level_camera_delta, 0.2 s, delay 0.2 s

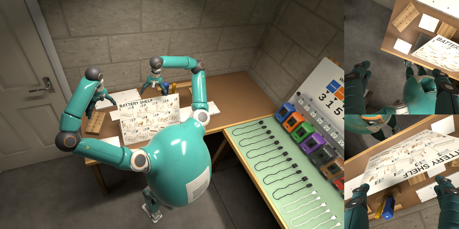R -5 910 920, 0 100 0, -100 0 2, 126, tips 0 -78 144, 12 78 145, -12 78 145. L -269 840 695, 0 100 0, 76 0 65, 126, tips 0 75 145, 12 -74 147, -12 -74 147. Base. Camera 1234, 9 77 64, 99 -12 0

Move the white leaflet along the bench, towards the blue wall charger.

R487509508496553487486t500506501i500479502m500479502 L500500500 B500500500
